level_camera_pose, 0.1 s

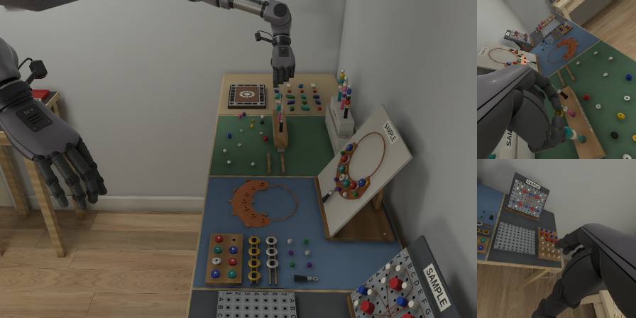R -275 404 551, 0 100 0, 87 0 -49, 96, tips 15 -12 123, 26 105 124, 5 106 125, -16 106 122, -40 102 103. L 126 616 1384, -1 100 -4, -1 4 100, 2, tips 15 -32 109, 22 -55 110, 5 -44 67, -12 -41 60, -27 -39 54. Base. Camera 777, -1 55 83, 100 1 0
R431601388500600500587500451096t500500500i500500500m500500500r500500500l500500500 L532654596499600496499504600002t500500500i500500500m500500500r500500500l500500500 B500500500

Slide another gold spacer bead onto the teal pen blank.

L535653598499600497499503600000t501495498i500505497
